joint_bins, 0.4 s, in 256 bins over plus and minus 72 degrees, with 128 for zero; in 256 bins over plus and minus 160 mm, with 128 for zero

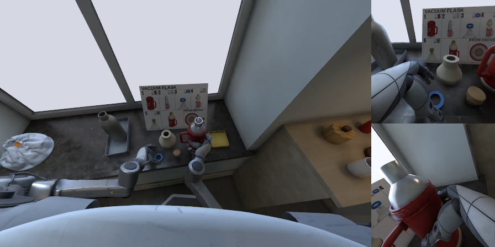R joints -11 0 -41 90 -76 -52 157, 515 -43 99, 81 39 -44, 43 -90 -1, 94, tips 9 -6 133, 26 106 136, 8 104 136, -10 103 132. L joints 13 56 -81 117 -32 -60 145, 413 188 49, 25 -47 -85, -88 -48 1, 80, tips 10 -1 134, 25 -101 136, 6 -93 134, -11 -44 71. Torso joints 657. Base. Head 3 54. Camera 125 6 771, 58 3 -81, 5 -100 0

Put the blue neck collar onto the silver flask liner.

128 128 128 128 128 128 128 196 128 128 128 128 128 128 128 128 128 128 127 129 128 128 128 128 128 128 128 175 127 134 127 123 122 126 129 152 94 128 128 128 128 128 128 128 128 128
